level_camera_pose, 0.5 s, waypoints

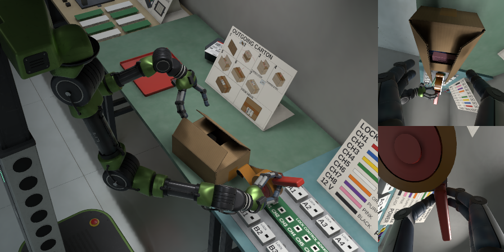R 323 1323 1110, 76 -1 66, -39 -80 45, 15, tips 0 -16 145, 12 16 146, -12 17 146. L 41 1298 1459, 32 83 -46, 76 6 64, 100, tips 0 59 146, 12 -58 147, -12 -58 147. Base. Camera 1513, 1 69 72, 100 -1 0
R581831528576499566461420545015t500500500i500500500m500500500 L510825615532583454576506564100t500500500i500500500m500500500 B500500500

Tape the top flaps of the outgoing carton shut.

R581831528575497566459419543000t500529485i500475488m500474488 L510825615532583454576506564099t500499500
